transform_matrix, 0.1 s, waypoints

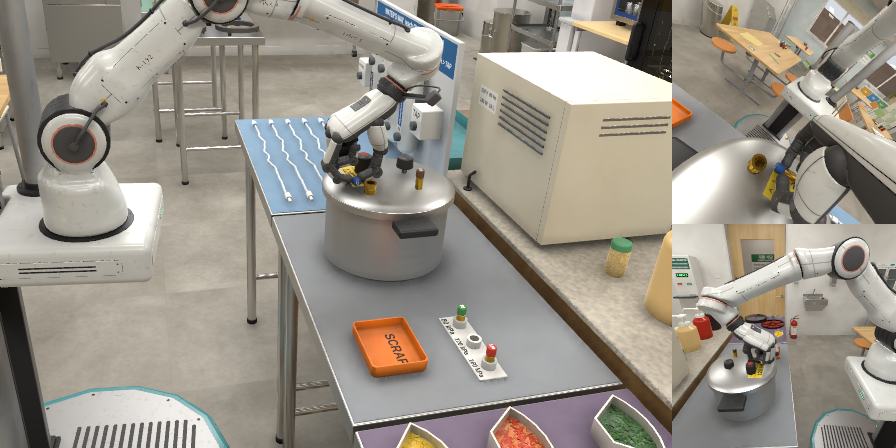R 583 55 174, 1 0 -100, -99 -15 -1, 2, tips 24 48 155, 26 81 156, 10 62 96, -14 59 85, -30 57 77. Base. Camera 333 -1186 735, 15 87 -46, 99 -15 5
matrix: 0.151 -0.988 0.014 0.583 -0.989 -0.151 0.000 0.055 0.002 -0.014 -1.000 0.174; gripper: 0.002; thumb: 0.024 0.048 0.155; index: 0.026 0.081 0.156; middle: 0.010 0.062 0.096; ring: -0.014 0.059 0.085; little: -0.030 0.057 0.077
base: 0.000 0.000 0.000

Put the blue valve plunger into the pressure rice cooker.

matrix: 0.156 -0.988 0.014 0.583 -0.988 -0.156 0.006 0.055 -0.003 -0.014 -1.000 0.173; gripper: 0.005; thumb: 0.024 0.046 0.155; index: 0.026 0.083 0.156
